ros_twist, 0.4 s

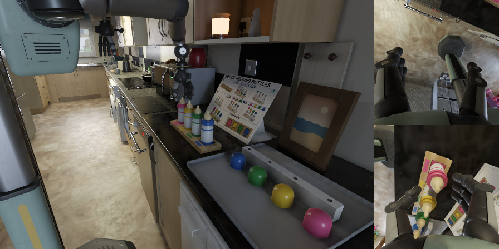R 611 14 1081, 0 0 -100, 99 16 0, 65, tips 0 -42 145, 23 40 147, 0 41 147, -23 40 146. L 364 320 1299, 0 1 -100, 0 -100 -1, 126, tips 0 76 145, 23 -74 147, 0 -74 147, -23 -74 147. Base. Camera -18 -794 1331, 59 72 -37, 77 -63 0

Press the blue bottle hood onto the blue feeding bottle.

right_twist: {linear: {x: -0.019, y: -0.111, z: 0.074}, angular: {x: 0.01, y: 0.01, z: 0.04}}
right_gripper: {position: 0.064}
right_thumb: {thumb_x: 0.000, thumb_y: 0.000, thumb_z: 0.000}
right_index: {index_x: 0.000, index_y: 0.000, index_z: 0.000}
right_middle: {middle_x: 0.000, middle_y: 0.000, middle_z: 0.000}
right_ring: {ring_x: 0.000, ring_y: 0.000, ring_z: 0.000}
left_twist: {linear: {x: 0.000, y: 0.001, z: 0.000}, angular: {x: 0.00, y: 0.00, z: 0.00}}
left_gripper: {position: 0.126}
left_thumb: {thumb_x: 0.000, thumb_y: 0.000, thumb_z: 0.000}
left_index: {index_x: 0.000, index_y: 0.000, index_z: 0.000}
left_middle: {middle_x: 0.000, middle_y: 0.000, middle_z: 0.000}
left_ring: {ring_x: 0.000, ring_y: 0.000, ring_z: 0.000}
cmd_vel: {linear: {x: 0.000, y: 0.000}, angular: {z: 0.000}}
